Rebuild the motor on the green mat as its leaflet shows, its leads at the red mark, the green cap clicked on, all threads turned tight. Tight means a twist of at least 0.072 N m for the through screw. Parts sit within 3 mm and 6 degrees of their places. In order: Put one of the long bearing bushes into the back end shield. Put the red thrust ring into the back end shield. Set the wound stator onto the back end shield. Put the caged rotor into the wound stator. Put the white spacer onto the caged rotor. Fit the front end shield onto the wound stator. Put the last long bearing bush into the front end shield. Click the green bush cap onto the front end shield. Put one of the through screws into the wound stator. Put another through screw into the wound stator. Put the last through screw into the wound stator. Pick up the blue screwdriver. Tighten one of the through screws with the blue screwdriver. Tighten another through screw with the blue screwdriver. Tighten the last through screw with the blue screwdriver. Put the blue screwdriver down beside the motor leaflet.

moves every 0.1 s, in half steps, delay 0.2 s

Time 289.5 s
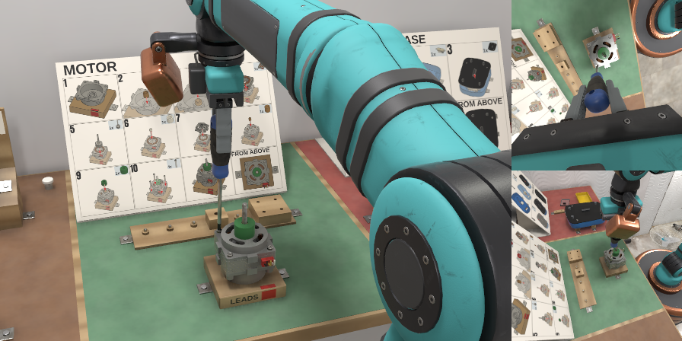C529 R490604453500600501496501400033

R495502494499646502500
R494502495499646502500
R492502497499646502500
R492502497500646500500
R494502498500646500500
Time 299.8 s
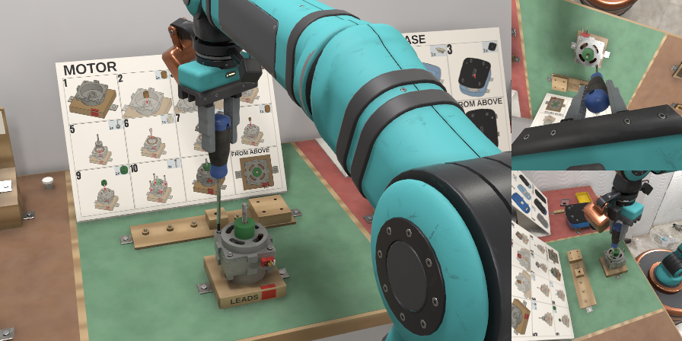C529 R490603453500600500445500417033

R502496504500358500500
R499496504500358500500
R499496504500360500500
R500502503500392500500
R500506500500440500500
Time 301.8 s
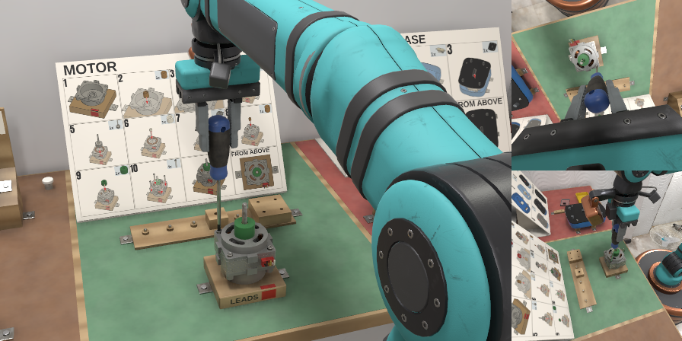C529 R489604452500600500401500489033

R493502502500644500500
R495502504500646500500
R496502505500646500500
R499502504502642501500
R500502503502606501500
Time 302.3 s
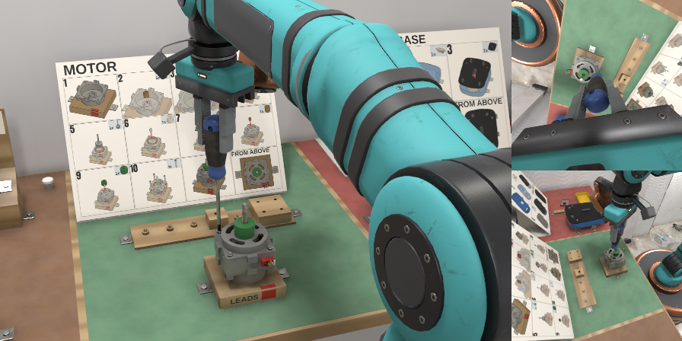C529 R488604453501600500437501578033

R500502500502564501500
hold
hold
hold
R500502500500504500500
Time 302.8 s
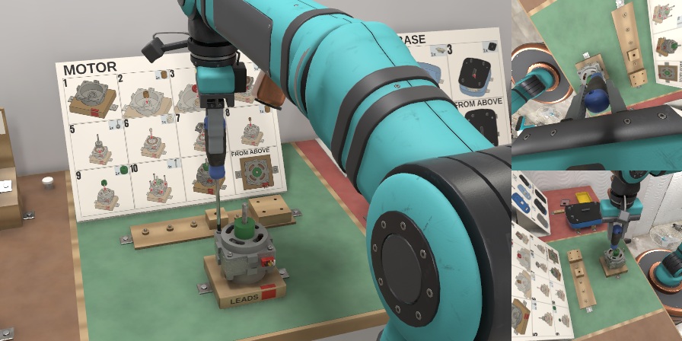C529 R488604454500600500488500599033

hold
hold
R500500497502488501500
R501496496502472501500
R501484496502458501500
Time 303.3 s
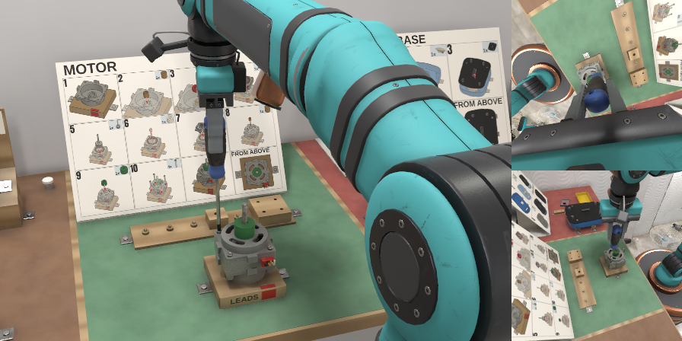C529 R488604454500600500487501599033

R501472496500452500500
R500460497502452501500
R499458502502450501500
R498466513500438503500
R497476528499426502500
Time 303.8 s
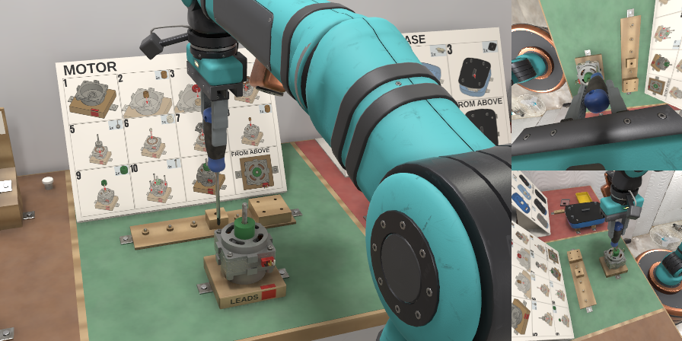C529 R487599454500600500457500590033

R494494538498418503500
R495510544496414502500
R495518544498414503500
R495522544499414502500
R494522542499414502500
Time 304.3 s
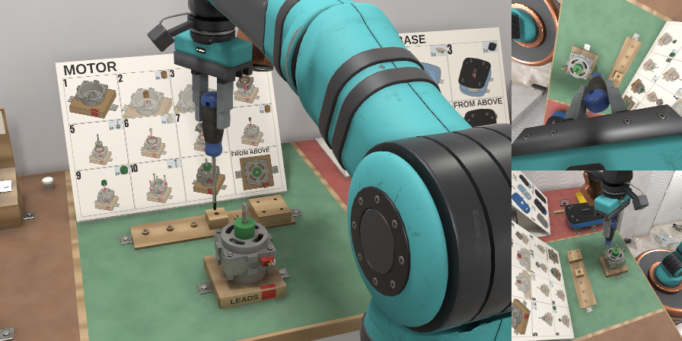C529 R486598461499600498415500553033

R494522542497412500500
R495522544497412500500
R495522544497412500500
R496524542497414500500
R496522542497414500500
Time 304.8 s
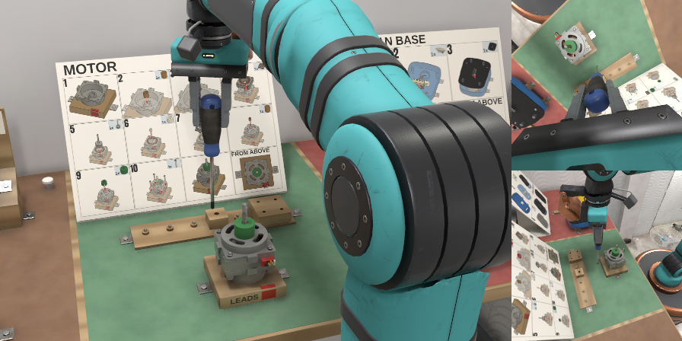C529 R485603470500600495400500494033

R495522544497412498500
R495522544497412498500
R495524544497412498500
R495524544498414499500
R495522544498414499500
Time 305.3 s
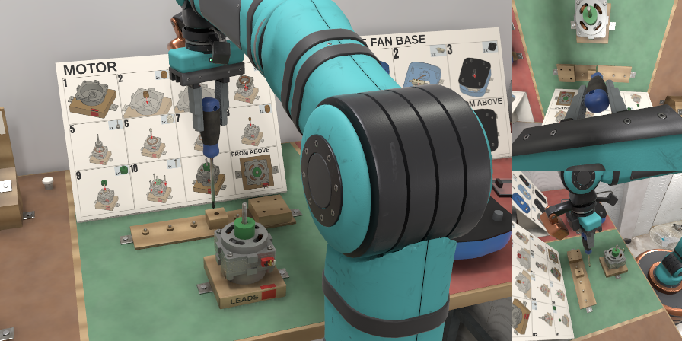C529 R484609479505600494423500437033

R495522544500414497500
R497518538500424497500
R497514530500438497500
R499508519498460499500
hold
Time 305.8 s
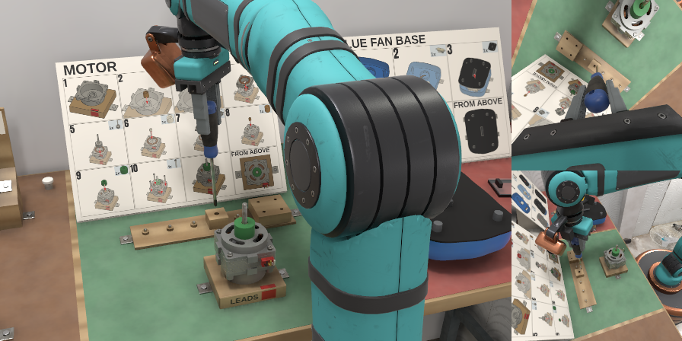C529 R483613488509600497469500405033

hold
hold
hold
R500510497500500497500
R497524498501500496500
R494534498499500492500
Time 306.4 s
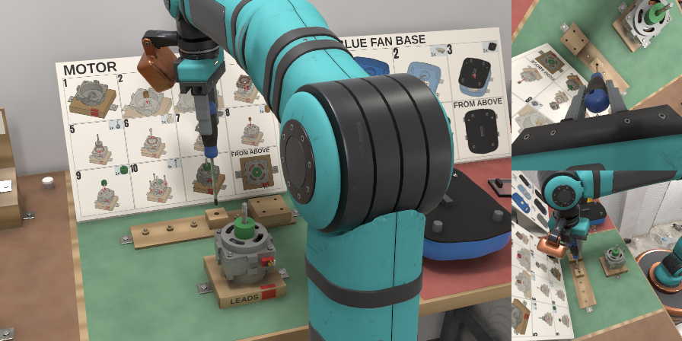C529 R483614489510600497478500403033

R490534500498500489500
R486530502498500486500
R482526501496500485500
R480524503497500483500
R482520501497500483510
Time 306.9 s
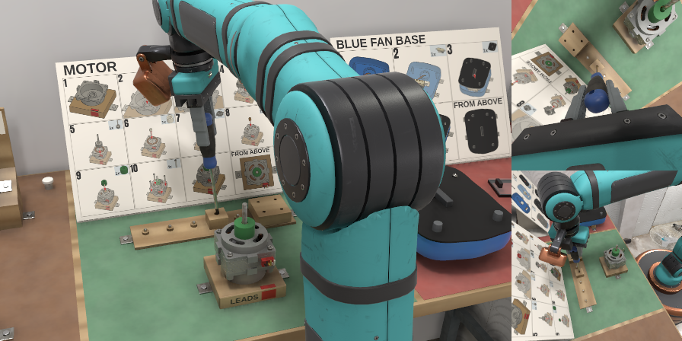C529 R482621490516599496478500403033

R487512501498500489509
hold
hold
hold
R500498500501500506500
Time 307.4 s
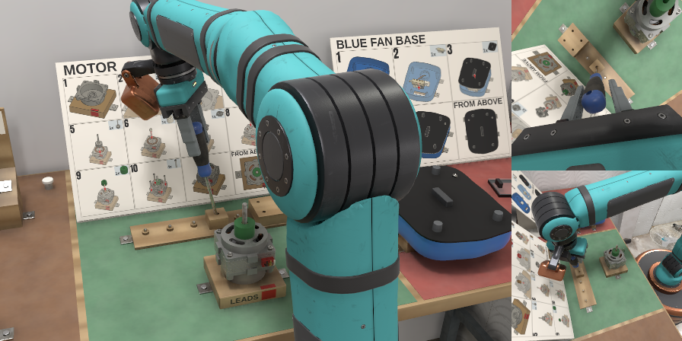C529 R479624490525597494478500403042

R498500499502500511500
R498500499507500525500
R497502498509500539500
R497502498513500554500
R496502499514500565500
R496500499517500572500
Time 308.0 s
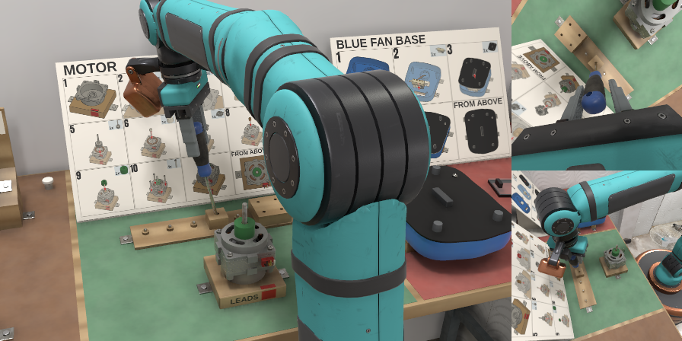C529 R478625490511599497478500402042

R494500501517500575500
R497500500517500575500
R496500499517500575500
R497500500517502575500
R496500499519502576500
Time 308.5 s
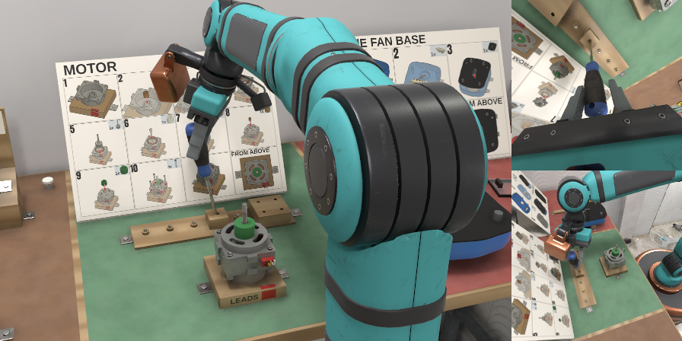C529 R477626491462592508478500402042

R497500500519502576500
R497498500519500576500
R498496499517500575500
R498496499517500575500
R498498499517500575500
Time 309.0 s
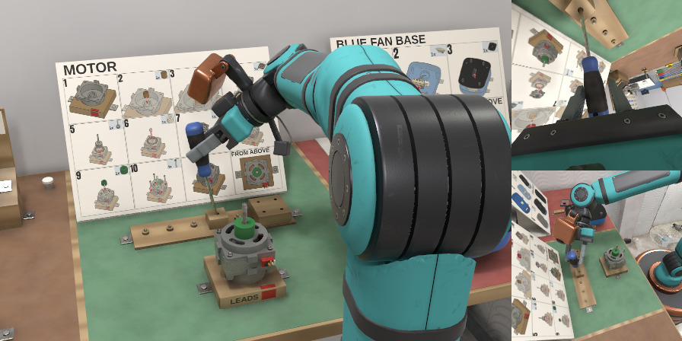C529 R476626491421559518478500402042

R498498499515500573500
R500498500515500568500
R501498498512500558500
R501498496510500544500
R499498494507498530500
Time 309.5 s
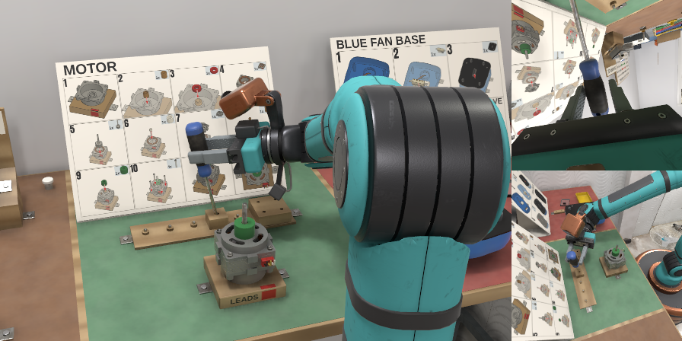C529 R476626491403512522477500403042

R498496496504498518500
hold
hold
hold
hold
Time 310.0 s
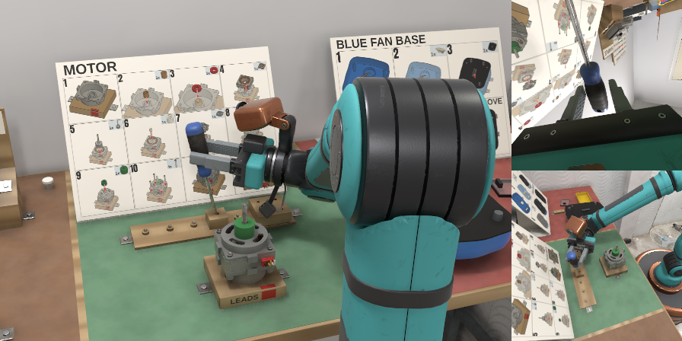C529 R476626491403493522478500403042

hold
R498498496
R496498495
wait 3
R498496499
hold
R498496499500500500460
R500498497500500500460
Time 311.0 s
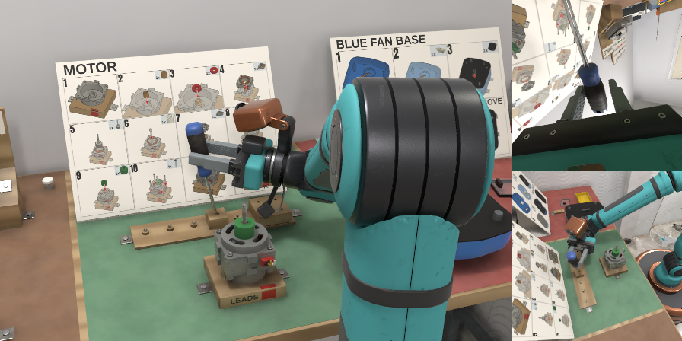C529 R476626491403493522478500402042

R500498497500500500463
hold
R501496496
R508482496502500507500
R518466493504502515500
R526448495506504519500
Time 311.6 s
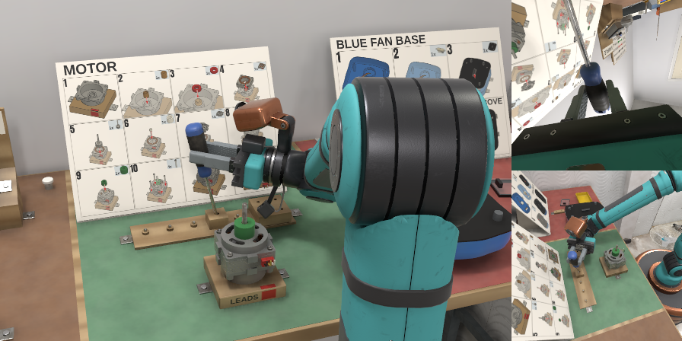C529 R476625491403493522478500402032

R537444497504510518500
R558452513502526507500
R581468528498544493500
R599484541495560484500
R609494551488566479500
